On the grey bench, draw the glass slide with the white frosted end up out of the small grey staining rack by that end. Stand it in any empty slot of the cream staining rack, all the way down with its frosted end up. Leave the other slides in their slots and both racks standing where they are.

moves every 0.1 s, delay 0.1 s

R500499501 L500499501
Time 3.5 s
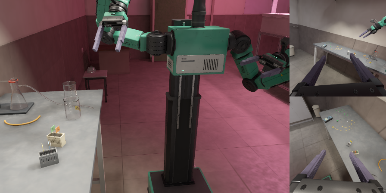C522 R466539450478576438408505538080e456533541 L597556452415507447448470580080e645595541

R496502498500501500500
R490508493500504500494
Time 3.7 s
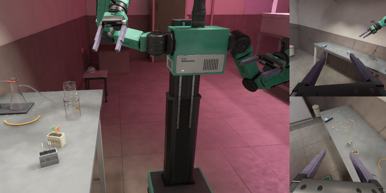C522 R466539449478576439408505539080e456533541 L597556452415507447448470580080e645595541

R481515485501508500500
R472522477501511500491
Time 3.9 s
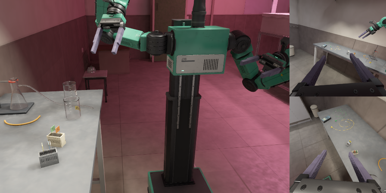C522 R463541447476576440409505542074e456533541 L597556452415507447448470580080e645595541

R467528473501512500500
R465531473501513501490 L500500500
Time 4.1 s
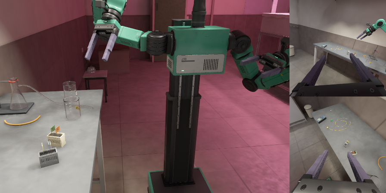C522 R456547442471577443413504550065e455531539 L597556452415507447448470580080e645595541

R466532474501514501500
R467533475501514501491
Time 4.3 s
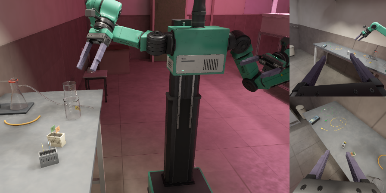C522 R449554435465578447419503558055e454530535 L596556452415507447448470580080e645595541

R468534475500514501500
R469536476500514501500
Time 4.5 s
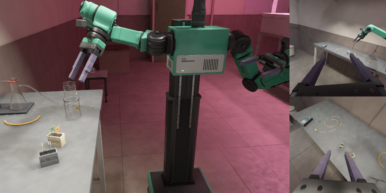C522 R441561430460578452425503566046e453530529 L596556452415507447448470580080e645595541

R471538478501514501500
R473540480501514501500
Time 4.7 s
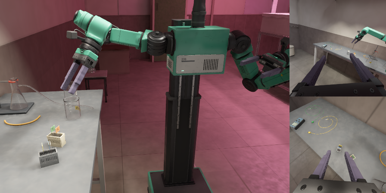C522 R435569424455578457433502574046e452532522 L596556452415507447448470580080e645595541

R475542482500513501500
R478544484500513501500
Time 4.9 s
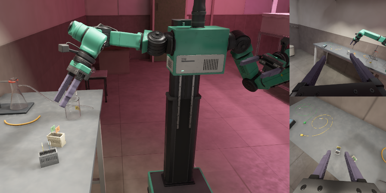C522 R427581419450579464443501582046e451536512 L596556452415507447448470580080e645595541

R483545488500512501500
R489543492500509501500
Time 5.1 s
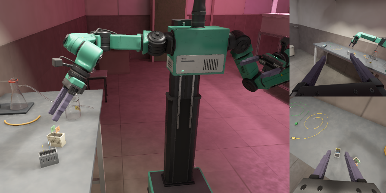C522 R424589416447579468449500586046e451539509 L596556452415507447448470580080e645595541

R494535496500505501500
R498524500
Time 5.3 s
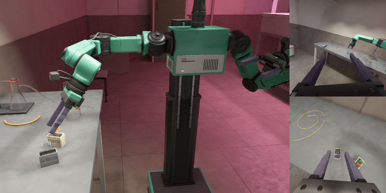C522 R422598414445579472454500589046e452542504 L596556452415507447448470580080e645595541

R500512501
hold
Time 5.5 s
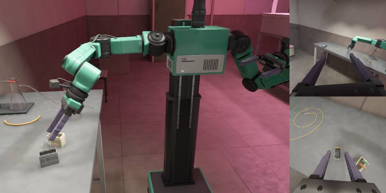C522 R421603414445579472454499589046e453544503 L596556452415507447448470580080e645595541

hold
hold
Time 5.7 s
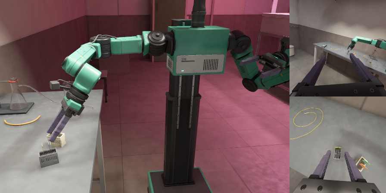C522 R421603414445579472454500589046e453544502 L596556452415507447448470580080e645595541

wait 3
R501498502
R501497502
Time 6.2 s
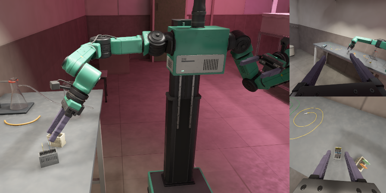C522 R422603414445579472454500589046e453544502 L596556452415507447448470580080e645595541

R501498502
hold
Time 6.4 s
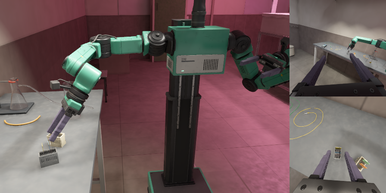C522 R422603414445579472454500589046e453544503 L596556452415507447448470580080e645595541

hold
R500502502
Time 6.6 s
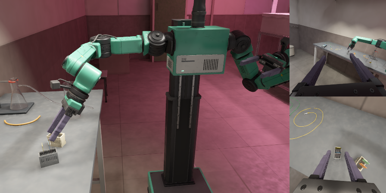C522 R422603415445579472454500589046e453544503 L596556452415507447448470580080e645595541

R500506502500500500493
R500511502
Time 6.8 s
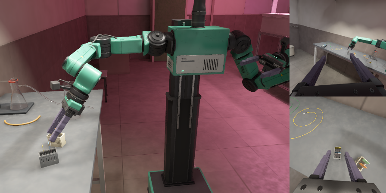C522 R422604415445579472454500589046e453544503 L596556452415507447448470580080e645595541

R501514502500500500487
R501513502
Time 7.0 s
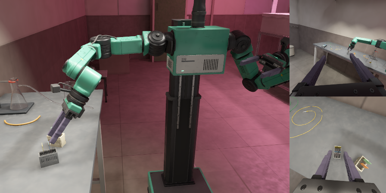C522 R421607415445579472454500589033e453544503 L596556452415507447448470580080e645595541

R501511501
R501508501
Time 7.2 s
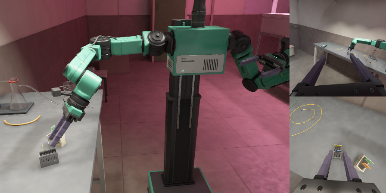C522 R421610415445579472454499589033e453545502 L596556452415507447448470580080e645595541

R501505501
R501502501
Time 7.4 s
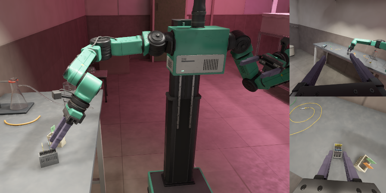C522 R422612415445579472454499589033e453545502 L596556452415507447448470580080e645595541

hold
hold
